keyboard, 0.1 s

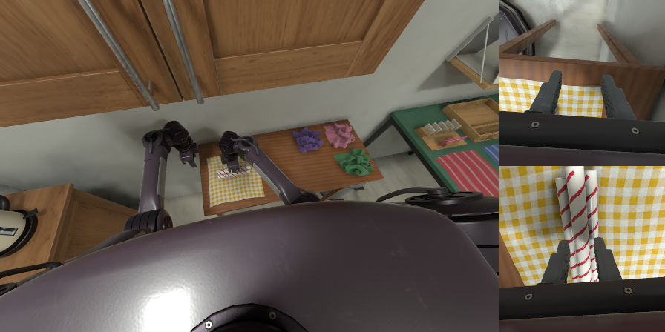R -74 713 352, 0 100 0, 21 0 -98, 28. L -262 688 377, 0 100 0, -20 0 98, 46. Base. Head -12 63. Camera 1529, 0 89 45, 100 0 0

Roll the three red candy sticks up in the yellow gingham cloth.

R> d2 r1 w4 L> d5 w3 x3
